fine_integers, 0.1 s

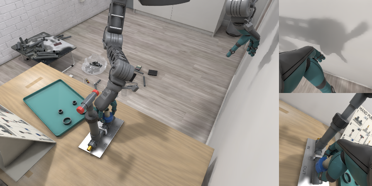R 541 -456 77, 0 1 -100, 39 -92 -1, 40, tips 16 18 124, 24 73 125, 6 73 125, -10 43 56. L 557 129 317, -3 -6 -100, -8 -100 6, 96, tips 15 12 123, 21 -106 124, 4 -106 125, -13 -107 122. Base. Camera 1078 -514 766, -66 25 -71, 31 95 5
54089,-45596,7737,-30699,-6307,-73,3981,1607,1814,12430,2364,7294,12507,581,7296,12467,-1014,4256,5605,55699,12921,31687,30817,-1213,-351,9600,1504,1199,12309,2111,-10567,12423,396,-10620,12530,-1255,-10689,12155,0,0,0

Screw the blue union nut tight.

53898,-45740,7639,-31412,-808,65,2498,1707,3998,11966,2240,6315,12304,548,6352,12224,-1012,4291,5527,55644,12834,31658,30798,-1214,-361,9600,1503,1198,12309,2111,-10566,12423,396,-10620,12530,-1255,-10689,12155,3,8,-4
